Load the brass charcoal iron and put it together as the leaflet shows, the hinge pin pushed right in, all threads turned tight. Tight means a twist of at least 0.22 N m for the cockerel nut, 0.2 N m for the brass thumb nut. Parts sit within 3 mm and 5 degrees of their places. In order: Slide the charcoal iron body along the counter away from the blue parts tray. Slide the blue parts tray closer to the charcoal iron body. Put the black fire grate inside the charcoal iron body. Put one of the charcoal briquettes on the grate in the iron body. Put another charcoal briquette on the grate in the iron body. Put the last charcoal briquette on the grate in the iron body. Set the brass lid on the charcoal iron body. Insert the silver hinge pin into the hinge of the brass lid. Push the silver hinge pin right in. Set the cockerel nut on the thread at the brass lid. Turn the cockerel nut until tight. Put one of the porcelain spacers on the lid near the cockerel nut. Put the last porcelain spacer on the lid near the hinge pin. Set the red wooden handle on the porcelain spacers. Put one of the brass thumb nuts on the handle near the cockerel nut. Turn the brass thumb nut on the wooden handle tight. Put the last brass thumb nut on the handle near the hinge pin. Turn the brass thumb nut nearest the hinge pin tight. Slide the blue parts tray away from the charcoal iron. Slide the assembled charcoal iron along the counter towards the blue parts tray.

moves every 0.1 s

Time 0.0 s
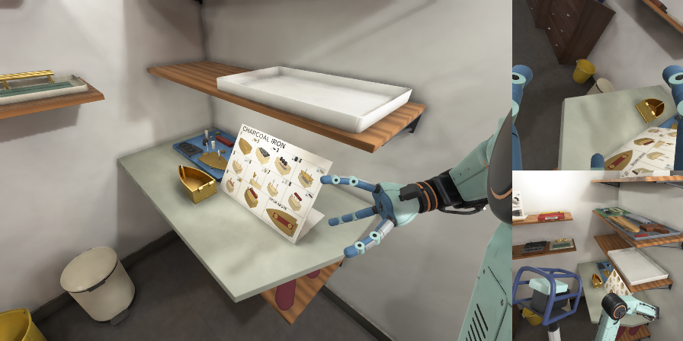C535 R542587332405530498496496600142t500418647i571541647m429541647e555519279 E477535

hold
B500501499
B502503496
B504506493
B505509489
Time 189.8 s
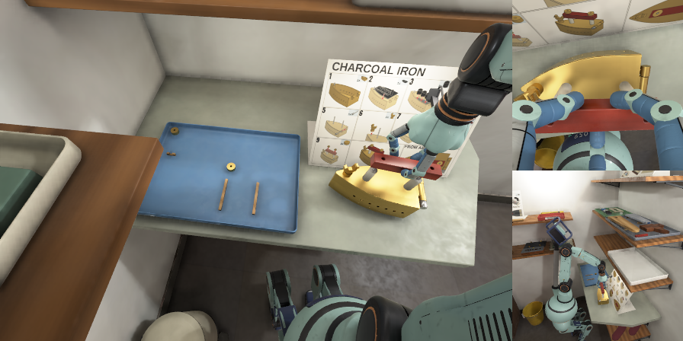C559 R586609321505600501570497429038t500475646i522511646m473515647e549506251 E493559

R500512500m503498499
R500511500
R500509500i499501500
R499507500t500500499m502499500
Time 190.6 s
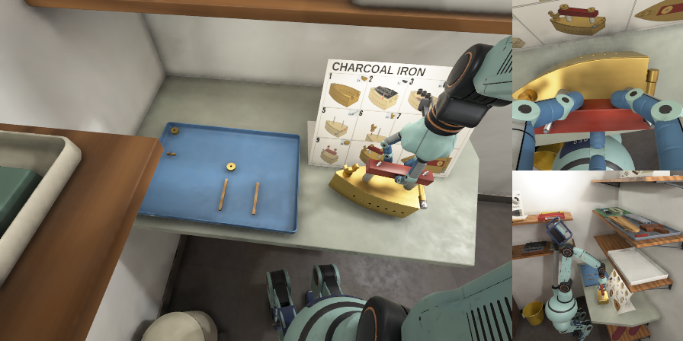C559 R586615321505600501570497429040t500474646i523512646m472516647e550506254 E493559

Rt500490500i508505500m493504499
Rt500492500i507505500m497502499
Rm499501500
hold
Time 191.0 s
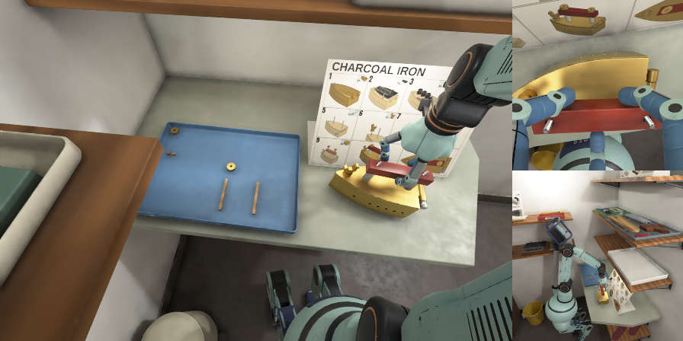C559 R586615321505600501570497429055t500465647i530516647m467518646e550506254 E493559

hold
Rm501500500
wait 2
R500489500
R499479500500498500500t500505500i496498500m505497500
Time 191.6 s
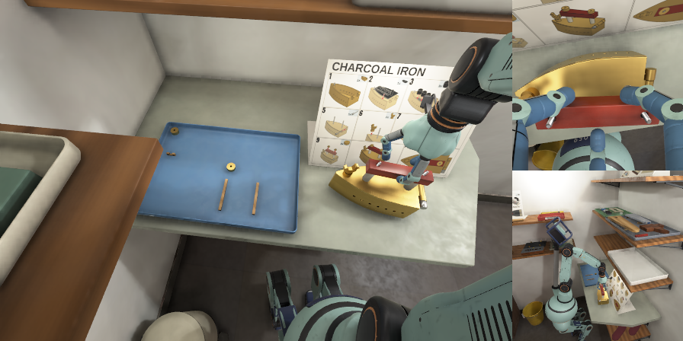C559 R586613321505600501570497429056t500464647i531518647m468518647e550506253 E493559

R492479501500492499500
R484484503500485497500t500505500i496498500m505497500
R472489505502477497500t500505500i496498500m505497500
R464494506504471497500t500504500i496498500
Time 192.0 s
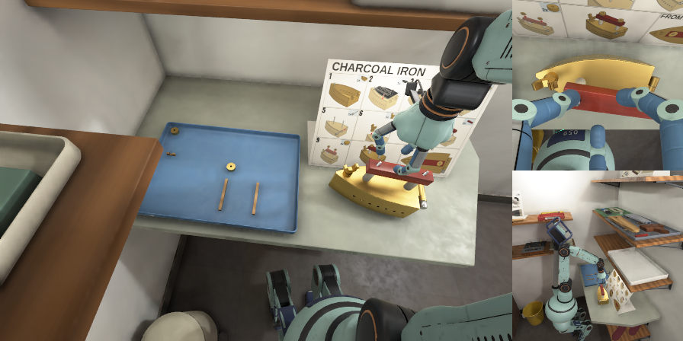C559 R577605322508600505587495451044t500471647i527515647m474515647e548505246 E493559

R460498505507468497500t500503499i496498499m504497498
R459502504508468498500t500508498i490495497m510494496
R459505504510469497500t500502499i498499499m503498499
R461507504511470497500t500504499i495497499m506497499
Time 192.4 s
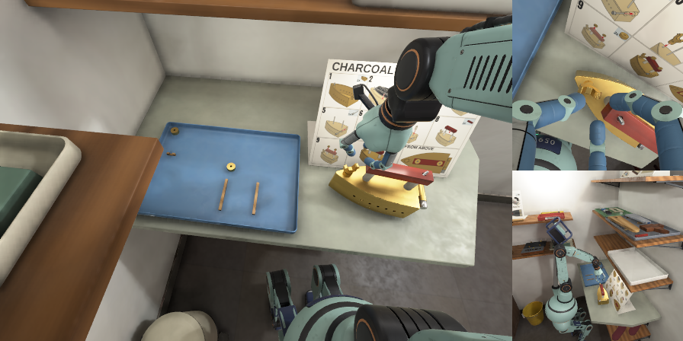C559 R561606325508598519599494491030t500477645i520512645m481511644e549504236 E493559

R462508503511469497500t500496501i503502502m495503502
R463509503511470496500
R462510504511469495500
R463510504509469493500t500499501
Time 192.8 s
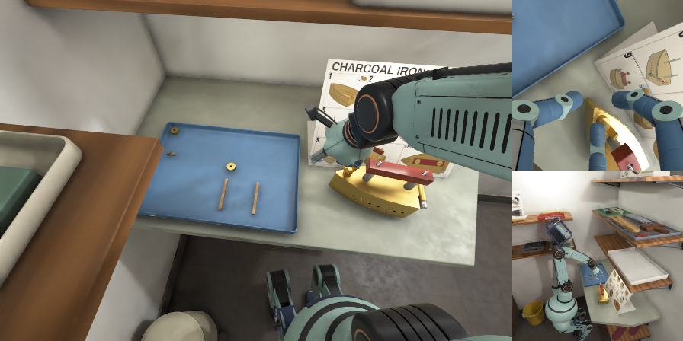C559 R542610327501592539590482540037t500473646i523513647m477513646e553504231 E493559

R464511504507470492500
R463512505506470492500i501500500
R463512505505469491500
R464512505504469489500
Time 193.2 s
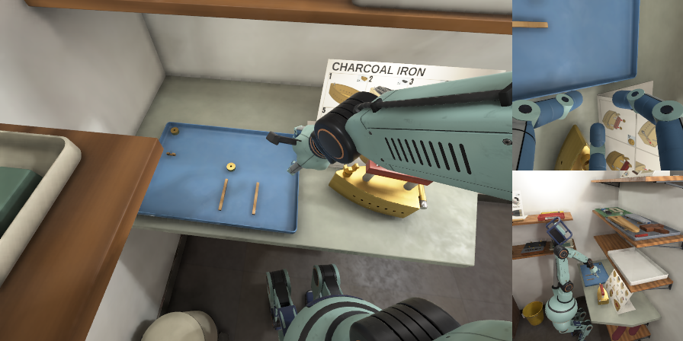C559 R528614329495589545564468570038t500473647i523513647m477514646e555504237 E493559

R464512507502469489500
R464512508501469489500
R465512508499470488500
R467512507498470487500
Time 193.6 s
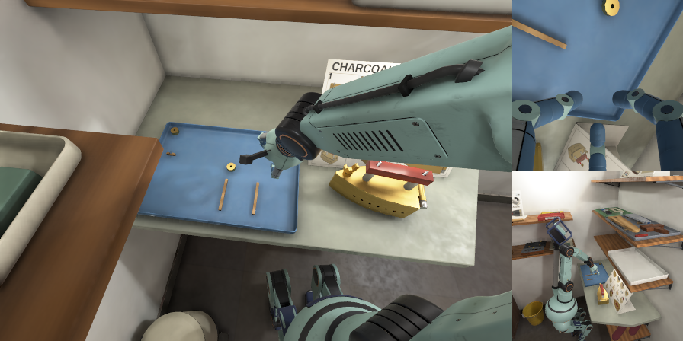C559 R512619332491590542518460590038t500473647i523513647m476514646e551505250 E493559

R468513508497470488500
R469514509495470488500
R470513509494470488500
R470513508493469488500
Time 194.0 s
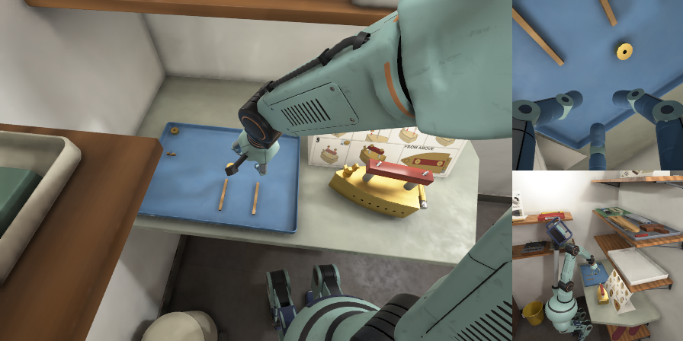C559 R497626336492595529463470588038t500473647i523513647m476514646e543509263 E493559

R472514508492469489500
R474515508491470490500
R476516508490469491500
R478516508490470493500
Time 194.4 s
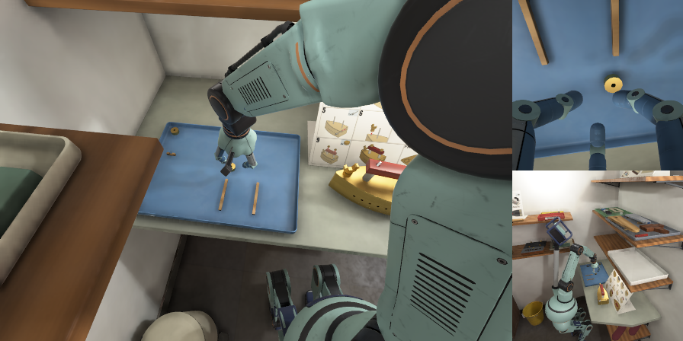C559 R487632339496599514428487568038t500473647i523513647m476514646e533516276 E493559

R482515506491474495500
R487513504492479496500
R492509503495485498500
R496505502497491499500
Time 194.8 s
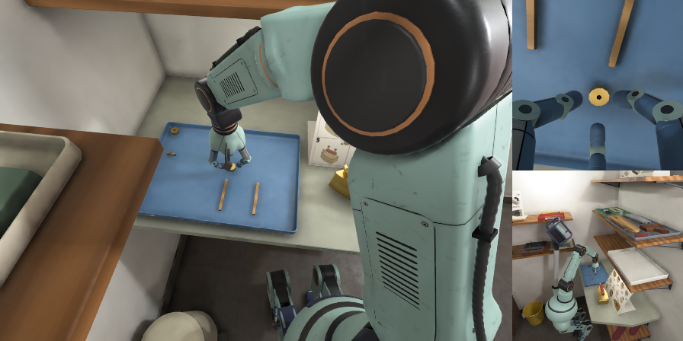C559 R481638340499600501409499542038t500473647i523513647m476514646e526523285 E493559

hold
R500500500500499500500
R500500500
hold
R500501500
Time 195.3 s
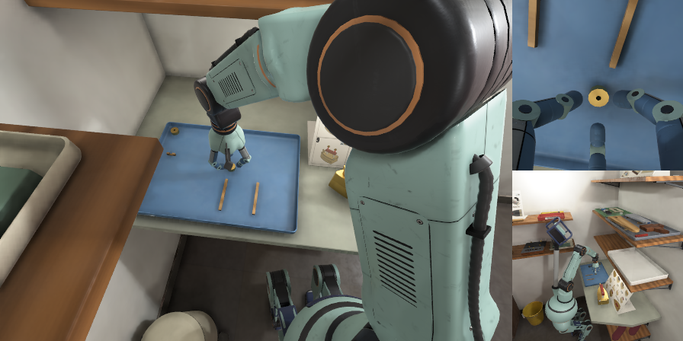C559 R481638340500600500408500538038t500473647i523513647m476514646e525524286 E493559

R499507500
R499514499
R499517499
R500514500
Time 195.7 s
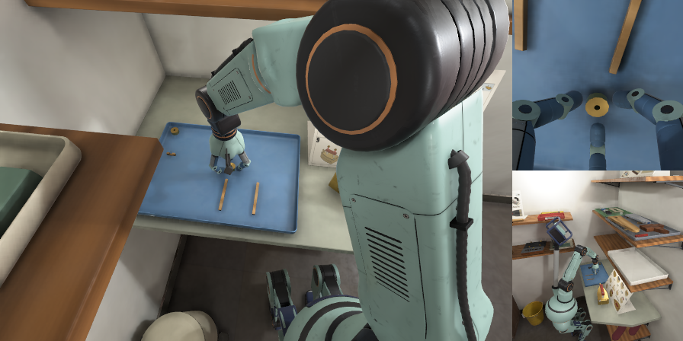C559 R480643340500600500408500539038t500473647i523513647m476514646e523526287 E493559

R501508500
hold
hold
Rt500506500i495498500m504498500
hold
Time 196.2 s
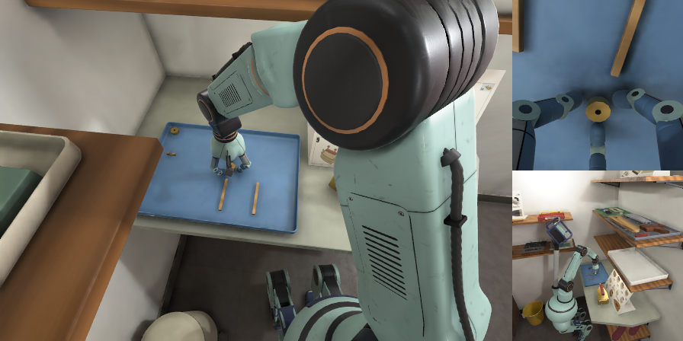C559 R481645340500600500408500539038t500473647i523513647m476514646e523527288 E493559

Rt500506500i495497500m504498500
Rt500506500i495497500m504498500
Rt500506500i496497500m504498500
Rt500506500i495497500m504498500
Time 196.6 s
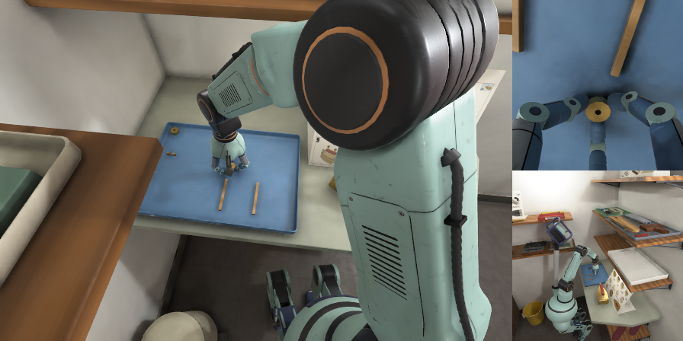C559 R481645340500600500408500539024t500481647i518510647m482511646e523527288 E493559

Rt500500499i500499499m504497500
Rt500504498i495497497m503497498
Rt500507496i491494495m507495496
hold
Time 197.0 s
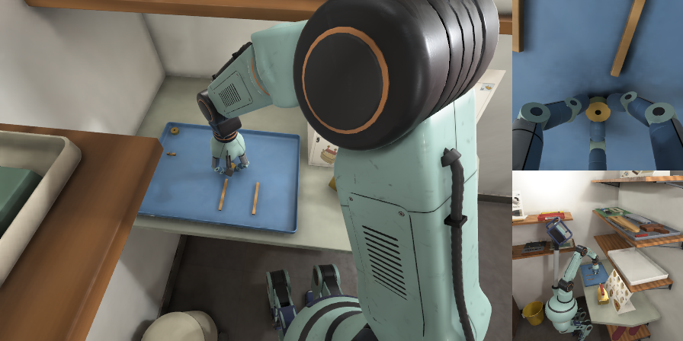C559 R481645340500600500408500539023t500482647i517510647m483510647e523527288 E493559

hold
hold
R500495500
R500490500
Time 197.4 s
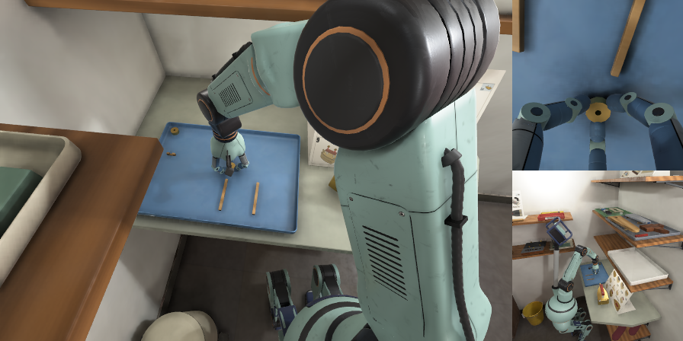C559 R481644340500600500408500539022t500483647i516510646m483510646e523526288 E493559

R500488500
R500489500
hold
R500498500
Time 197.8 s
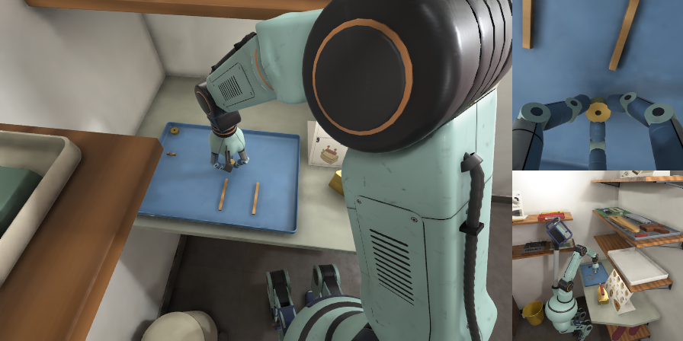C559 R480640340500600500408500538022t500483647i516510646m483510646e524525286 E493559

hold
hold
R504494499503497501500
R509487498507493502500
R518480496512490503500
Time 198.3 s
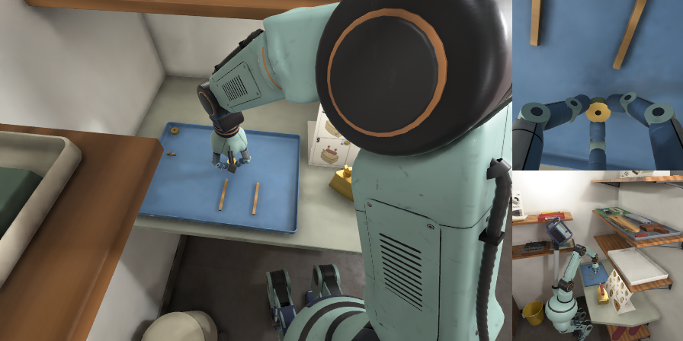C559 R482637340498600505406496534022t500483647i516510646m483510646e527522283 E493559

R528475494516487503500i493494497m507497497
R539471492519484502500
R548470491520482501500
R553471491518481498500
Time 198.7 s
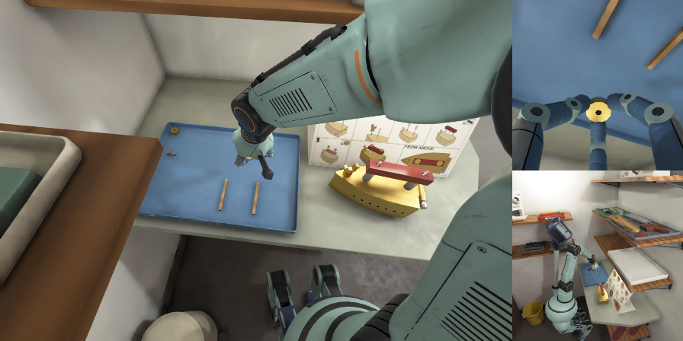C559 R498625338490595531401487508022t500483647i517510647m483511646e543509264 E493559

R555472491515482495500
R555474491511483492500t500508497i491494495m507495496
R556476491507484489500i489493495m508494496
R557478492501485487500t500509496i488492494m509493495
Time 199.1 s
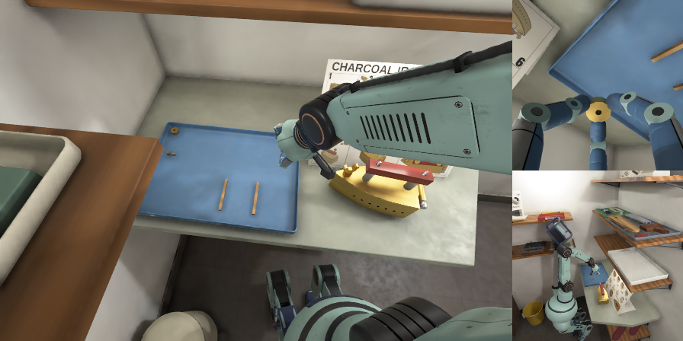C559 R519615334488589544402495483021t500483647i517510647m484510646e553504242 E493559

R557479492496484486500
R556479491490483486500t500510496
R556481490484483487500m509494496
R557483490480482489500
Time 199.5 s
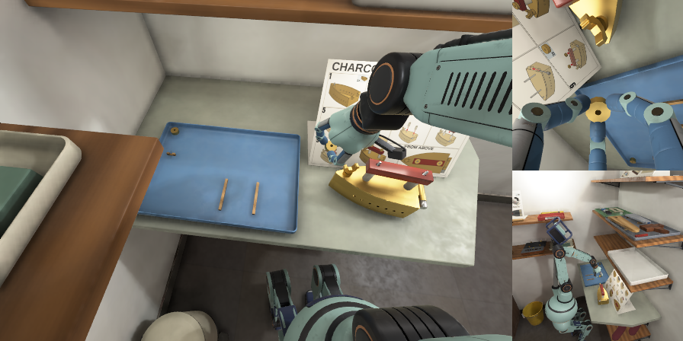C559 R544606330495594534410511458021t500483647i516509647m484510646e550504234 E493559

R555486489479482491500
R548490488482483494500
R539495488486484497500
R526500491491488500500
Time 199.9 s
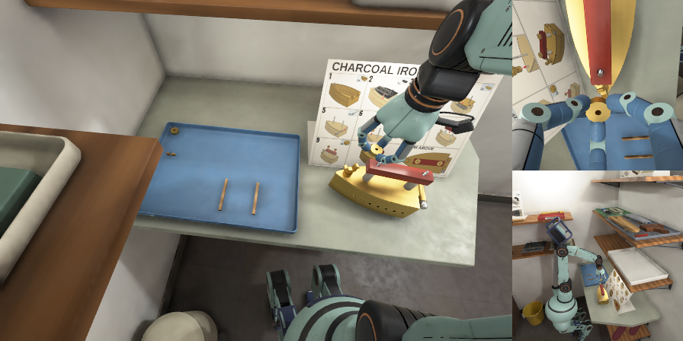C559 R566601323500600507426505433021t500483647i516509647m483510646e547505242 E493559

R516503494495492501500
R508503497498496500500
Rt500507497i493495496m506496497
hold
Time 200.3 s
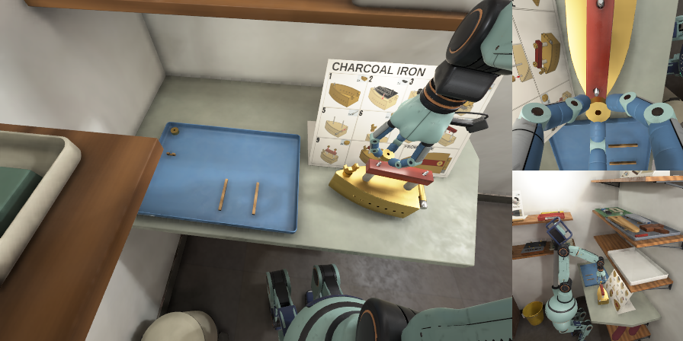C559 R573602321498600501433500425021t500483647i516509647m483510646e547505245 E493559

hold
hold
R500505501499500499500
R501510502498500498500
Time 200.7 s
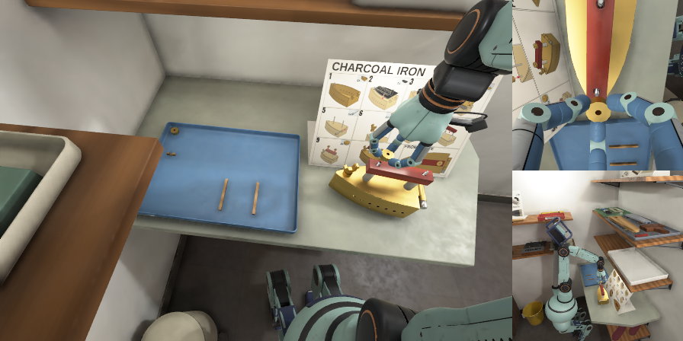C559 R573603321499600500433500426022t500483647i517510646m483510646e548505246 E493559

R501512502
R500511501499500499500
R500509501
R500507500
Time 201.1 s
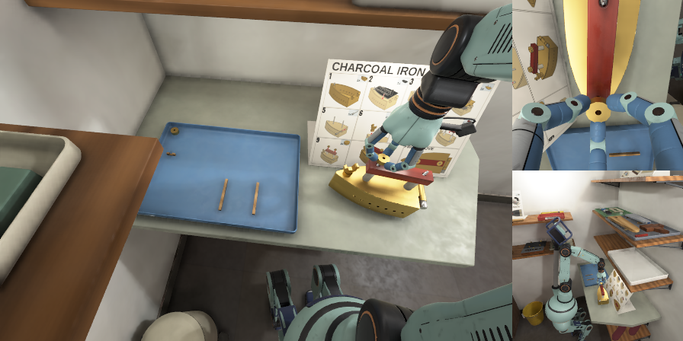C559 R573607322501600499433500425022t500483647i517510646m483510646e549505249 E493559

R500504500
R500501500
hold
hold
R500503499
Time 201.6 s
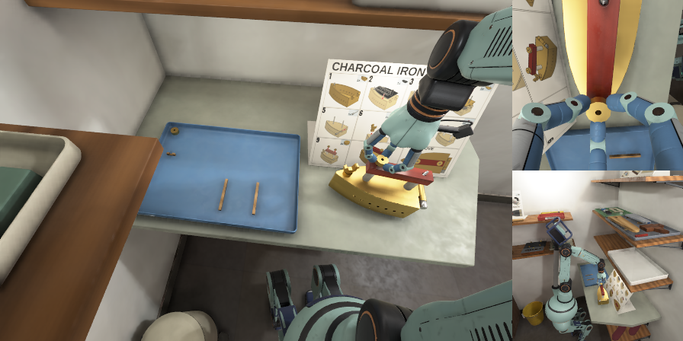C559 R573608322501600499433500425022t500483647i517510646m483510646e549505249 E493559

R500505499500504500500
R499503500501522500500
R499501500501542500500
R500501499500551500500t500508497i490494496m507494497
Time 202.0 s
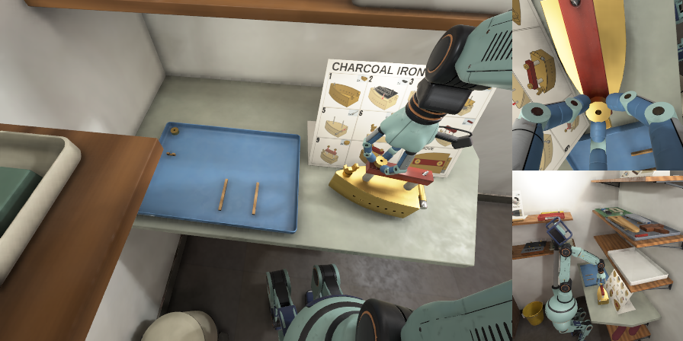C559 R573610322501600499413501451022t500482647i517509646m484510646e549505249 E493559

R500500500500552500500t500510496i489494495m508494496
R500500500500553500500i488494495m508493496
R500501500501553500500
R499501500501553500500
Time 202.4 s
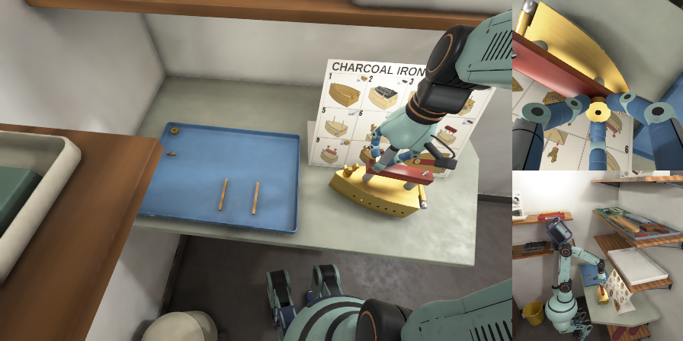C559 R573610322501600499404501529021t500483647i517509646m484510646e549505250 E493559

R499500500500553500500
R500500500500552500500
R500501500501553500500
R500500500501553500500
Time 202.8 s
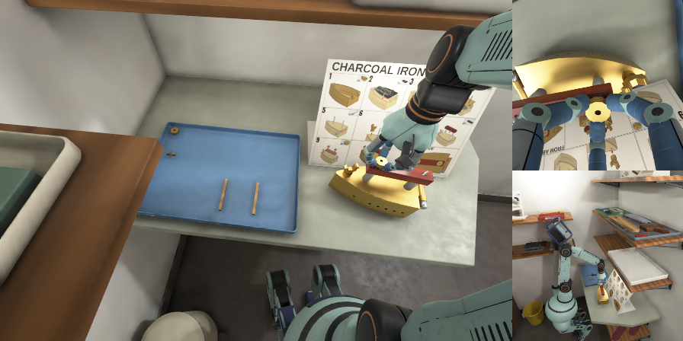C559 R573610321501600499454501589021t500482647i516509646m483509646e549505249 E493559

R500500501500553500500
R500501501500553500500
R500500500501553500500
R500500500501553500500
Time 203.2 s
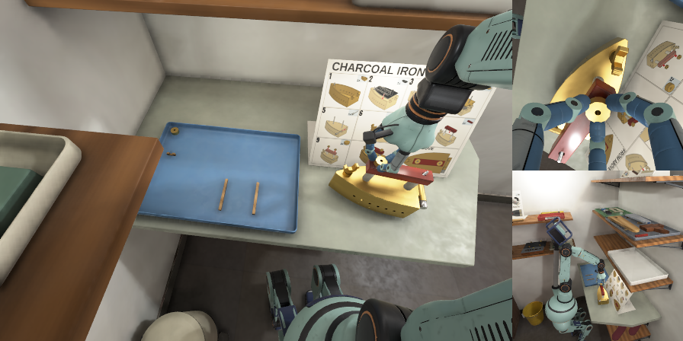C559 R573610321501600498522501598021t500482647i516509646m483509646e549505250 E493559

R500501501501553500500
R500500501500553500500
R500500500500552500500
R500501500501552499500t501510495i490493495m509494495
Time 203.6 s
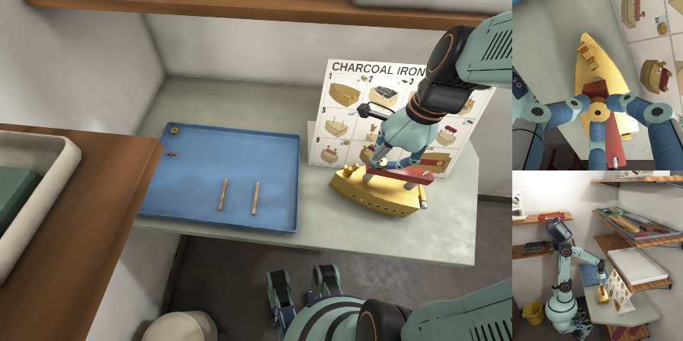C559 R573610321500600498590500543021t500482647i516509646m483509646e549505250 E493559

R500500500501552499500
R500500500500553500500
R500500501500554500500
R500500500501552500500
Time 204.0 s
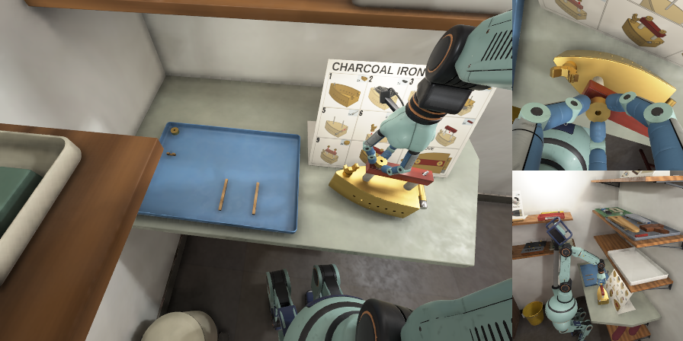C559 R573610322501600498593499464021t500483647i516509647m483510646e549505250 E493559

R500500500501552500500
R500500500500553500500
R500500500500553500500t500508497i492495496m506495497
R500500500500552499500t500503499i497498499m502498499
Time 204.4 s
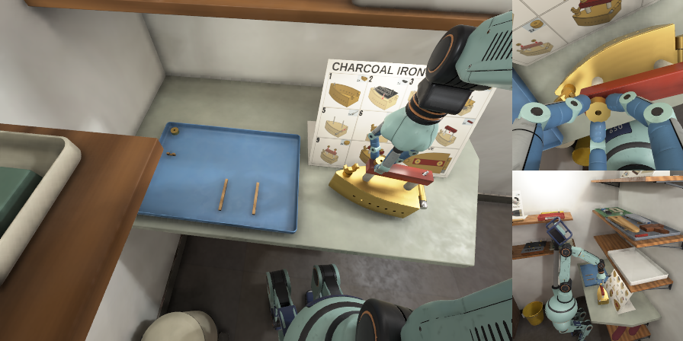C559 R573610322500600499540499408021t500483647i517509647m483510646e549505250 E493559

R500500500500550499500t500499500i501500500m499500500
R500501500500531500500t500497500i503502500m497502500
R500502500500507500500t500496500i503502500m497502500
R500501500500479500500
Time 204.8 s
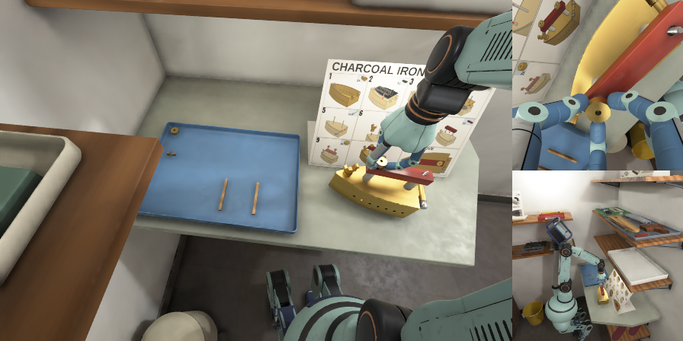C559 R573610322501600499495499400027t500480647i519510647m481511646e549505250 E493559

R500500500500456500500t500497500m499500500
R500500500500447500500
R500500500500446500500
R500500500499446500500m500500501
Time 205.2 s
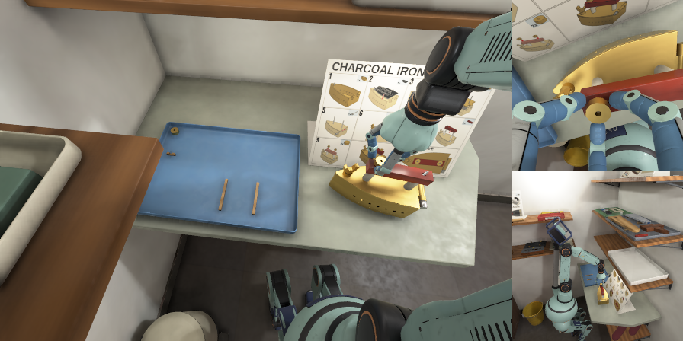C559 R573610322501600499564499423031t500477647i520511647m480512646e549505250 E493559

R500500500499446500500
R500500500499445501500
R500500500500445501500
R501500500500446500500
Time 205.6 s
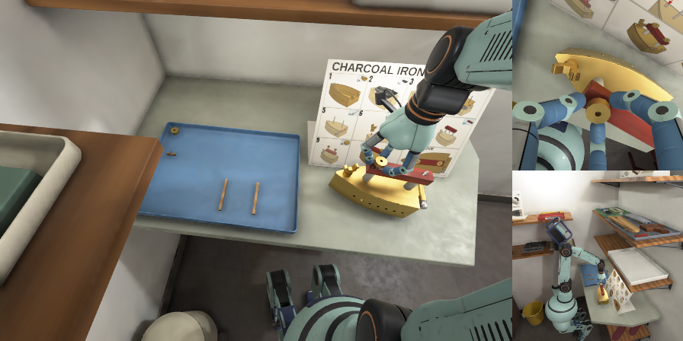C559 R573610322500600499600499495031t500477647i520511647m480512647e549505250 E493559

R500500500500446500500
R500500500499445500500
R500500500499446500500
R500500500499446500500
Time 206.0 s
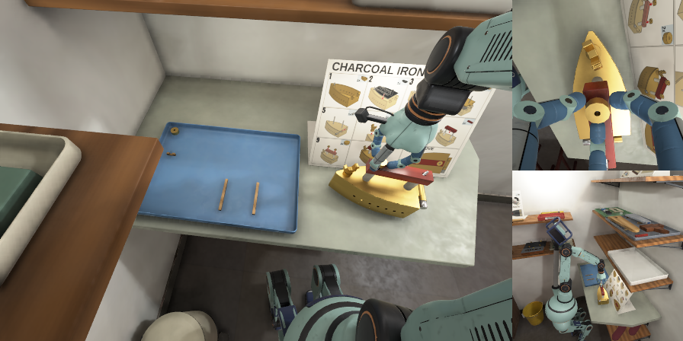C559 R573610322501600499572500570031t500477647i520511647m480512647e549505250 E493559

R500500500500445500500
R500500500500445501500
R500500500499446500500
R500500500499446500500
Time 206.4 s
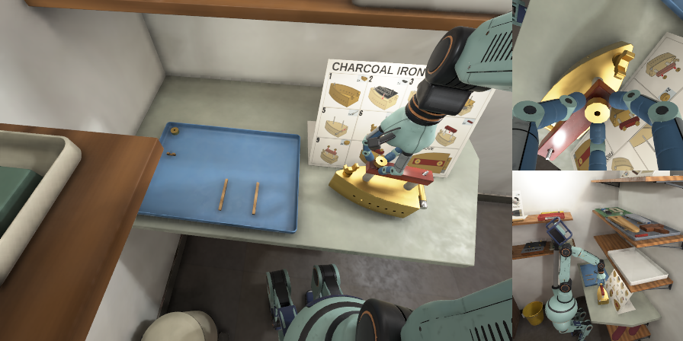C559 R573610322501600499496501600031t500477647i520511647m480512647e549505250 E493559

R500500500499446500500
R500500500500446500500
R500500500500446500500
R500500500499445500500
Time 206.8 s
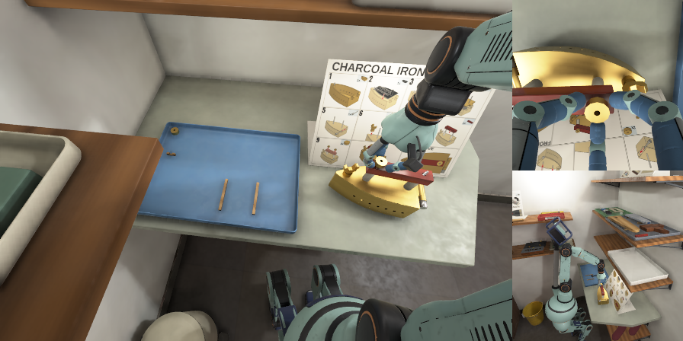C559 R573610322501600499424501565031t500477647i520511647m480512647e549505250 E493559

R500500500499446500500
R500500500500445500500
R500500500500446500500
R500500500499445500500
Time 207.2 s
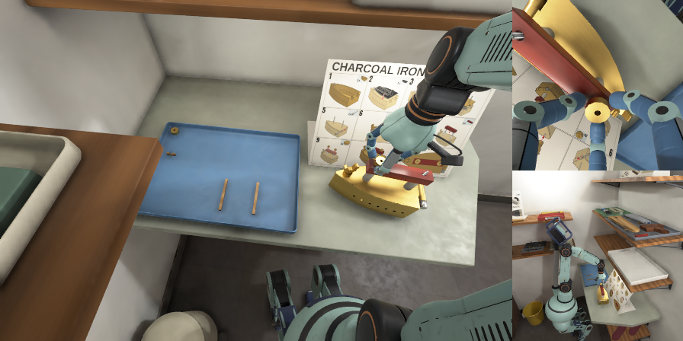C559 R573610322501600499401501488031t500477647i520511647m480512647e549505250 E493559

R500500500499446500500t500506500i495497500m505497500
R500500500500446500500
R500500500500450500500t500506500i494497500m505497500
R500500500500469500500t500501499i498499499m502499499
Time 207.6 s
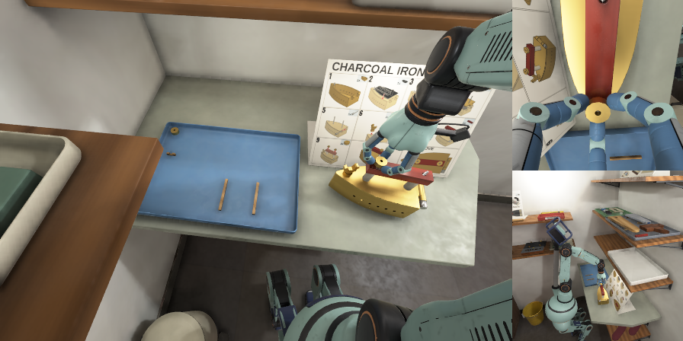C559 R573610322501600499440500420023t500481647i517510648m483510647e549505250 E493559

R500500500500489500500t500504498i495496497m506497497
Rt500508496i491493494m510495494
Rt500510496i488491494m512494494
R500500500500504500500
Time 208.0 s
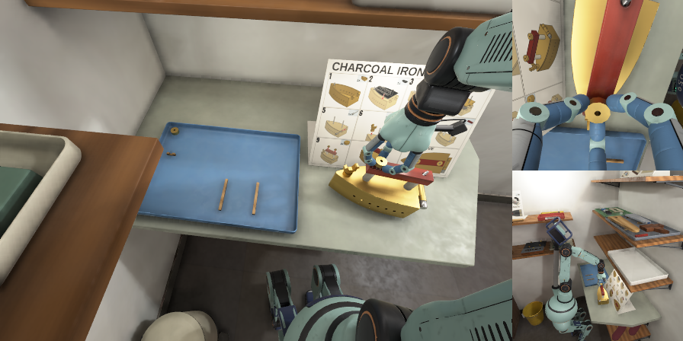C559 R573610321501600499448500415021t500482647i516510647m484509646e549505250 E493559

R500500500500523500500i490492494
R500499500500543500500i490492494
R500499500500552500500m510493495
R500500500501555500500
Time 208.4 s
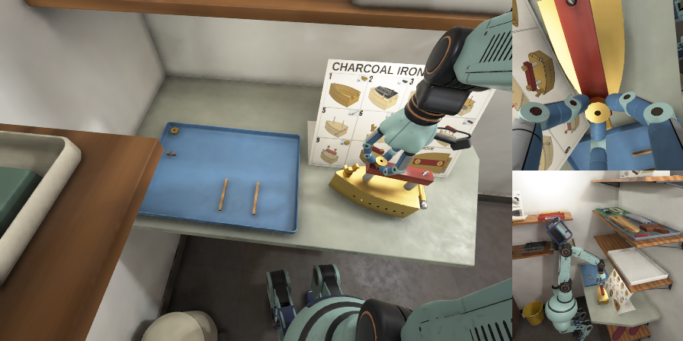C559 R573610321501600499411500453021t500482647i516509647m485510646e549505250 E493559

R500500500501555500500
R500499500500555500500
R500499500500555500500
R500500500501554500500
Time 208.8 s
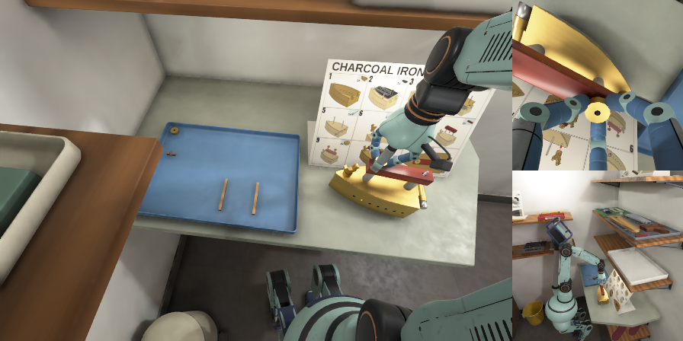C559 R573610322501600499406501535021t500482647i517509647m485510646e549505250 E493559

R500499499501554500500
R500499499500555500500
R500500500500554500500
R500499500500555500500
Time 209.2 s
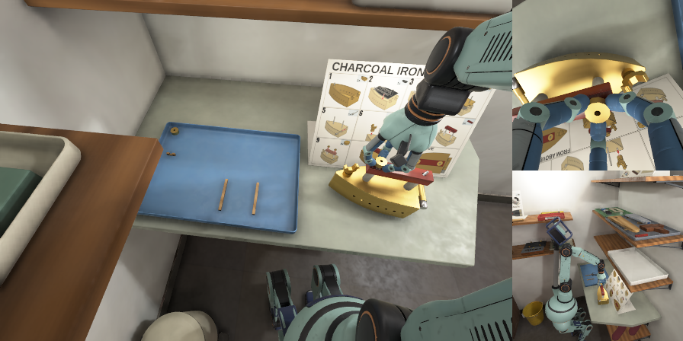C559 R573610322501600499462502592021t500482647i516509646m485510646e549505250 E493559

R500499500501555500500
R500499500501554500500m509492495
R499499500501554500500
R499499500500555500500
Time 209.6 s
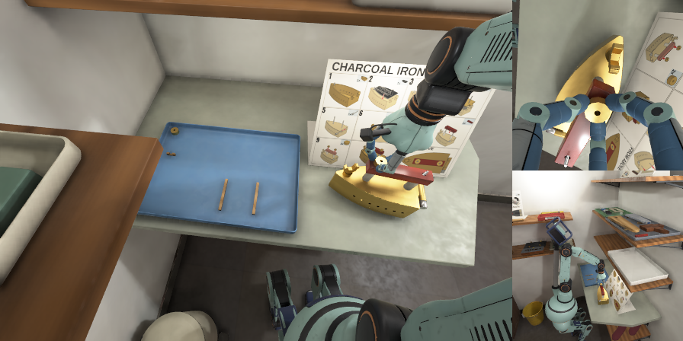C559 R573610322501600499532501595021t500482647i516509646m484509646e549505250 E493559

R499499500500555500500
R500499500501555500500
R500499500501555500500
R499499500500554500500
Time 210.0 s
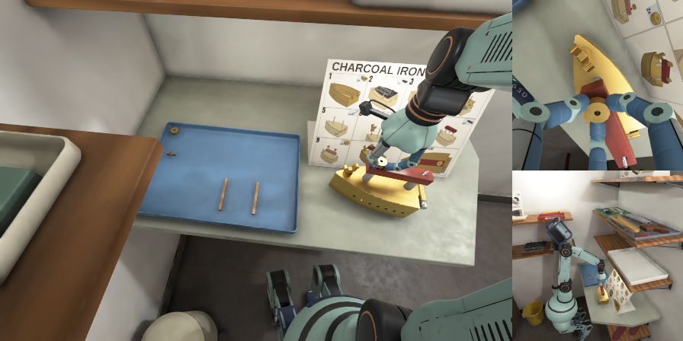C559 R573610321500600499596500529021t500482647i516509646m484509647e549505250 E493559

R499499500500554500500
R499499500501554499500
R500499501501555499500
R500499501500554500500
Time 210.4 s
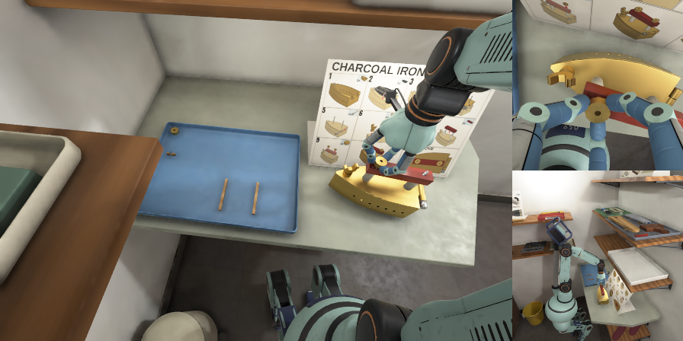C559 R573610321501600499591499459021t500482647i516509646m484509647e549505250 E493559

R500499501500554500500
R500499501501554499500t500507497i493494496m507494496
R500499500501555499500t500502499i497498499m503498499
R500499500501548500500t500499500i501500500m499500500
